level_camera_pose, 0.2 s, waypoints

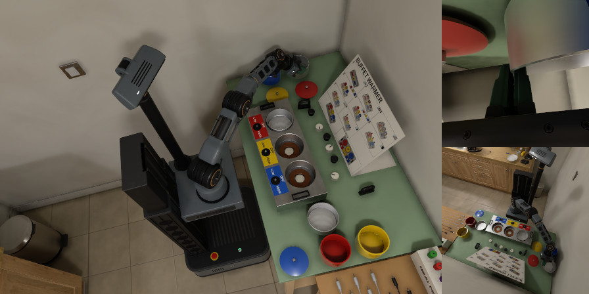R 177 1314 1159, 68 71 15, -22 0 98, 3. Base. Camera 2240, -15 86 49, 98 17 0
R544829540568571515478500598003 B500500500

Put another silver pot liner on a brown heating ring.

R541815529570571503495501600000
